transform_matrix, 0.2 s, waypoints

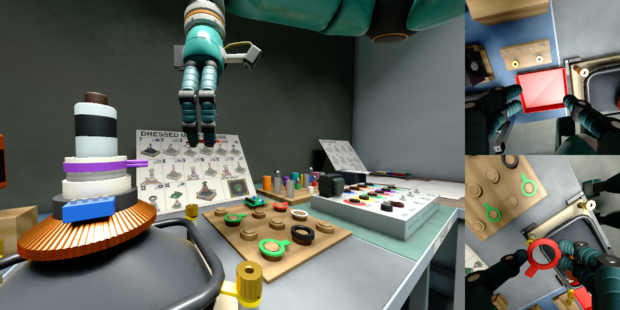R 426 1 216, 0 0 -100, -99 13 0, 37, tips 0 -27 145, 12 28 146, -12 27 146. L 346 333 228, 0 0 -100, 17 -99 0, 53, tips 0 36 145, 12 -34 146, -12 -35 147. Base. Head -7 2. Camera 183 -11 196, 99 -12 -4, -12 -99 0
right matrix: -0.127 -0.992 -0.001 0.426 -0.992 0.127 0.001 0.001 -0.001 0.001 -1.000 0.216; gripper: 0.037; thumb: 0.000 -0.027 0.145; index: 0.012 0.028 0.146; middle: -0.012 0.027 0.146
left matrix: 0.986 0.166 -0.003 0.346 0.166 -0.986 -0.001 0.333 -0.003 0.000 -1.000 0.228; gripper: 0.053; thumb: 0.000 0.036 0.145; index: 0.012 -0.034 0.146; middle: -0.012 -0.035 0.147
base: 0.000 0.000 0.000
head: -0.121 0.036

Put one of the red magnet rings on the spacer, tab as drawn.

right matrix: 0.203 -0.979 -0.001 0.407 -0.979 -0.203 0.001 0.021 -0.001 0.001 -1.000 0.238; gripper: 0.022; thumb: 0.000 -0.018 0.143; index: 0.012 0.020 0.145; middle: -0.012 0.021 0.145
left gripper: 0.054; thumb: 0.000 0.035 0.145; index: 0.012 -0.034 0.147; middle: -0.012 -0.034 0.147
head: -0.120 0.037
